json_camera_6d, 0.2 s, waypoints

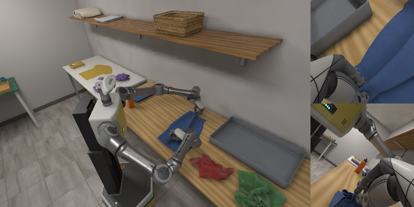R 136 268 1354, -29 43 85, -58 -79 20, 0, tips 18 48 133, 26 61 136, 6 60 136, -11 53 132. L 395 91 1643, -14 63 77, -67 -63 39, 2, tips 18 -44 133, 23 -62 135, 7 -62 135, -11 -57 131. Base. Camera 1131, -9 -81 -58
{"right": {"position": [0.136, 0.268, 1.354], "rotation": [-0.758, 0.437, -0.484, -0.582, -0.788, 0.201], "gripper": 0.000, "thumb": [0.018, 0.048, 0.133], "index": [0.026, 0.061, 0.136], "middle": [0.006, 0.060, 0.136], "ring": [-0.011, 0.053, 0.132]}, "left": {"position": [0.395, 0.091, 1.643], "rotation": [-0.730, 0.460, -0.506, -0.670, -0.630, 0.394], "gripper": 0.002, "thumb": [0.018, -0.044, 0.133], "index": [0.023, -0.062, 0.135], "middle": [0.007, -0.062, 0.135], "ring": [-0.011, -0.057, 0.131]}, "base": [0.000, 0.000, 0.000]}

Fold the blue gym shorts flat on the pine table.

{"right": {"position": [0.149, 0.289, 1.353], "rotation": [-0.757, 0.440, -0.482, -0.576, -0.798, 0.177], "gripper": 0.000, "thumb": [0.021, 0.076, 0.119], "index": [0.022, 0.042, 0.128], "middle": [0.006, 0.050, 0.131], "ring": [-0.011, 0.054, 0.132]}, "left": {"position": [0.398, 0.099, 1.645], "rotation": [-0.730, 0.460, -0.505, -0.667, -0.641, 0.379], "gripper": 0.000, "thumb": [0.021, -0.071, 0.120], "index": [0.022, -0.045, 0.128], "middle": [0.006, -0.054, 0.131], "ring": [-0.011, -0.057, 0.131]}, "base": [0.000, 0.000, 0.000]}
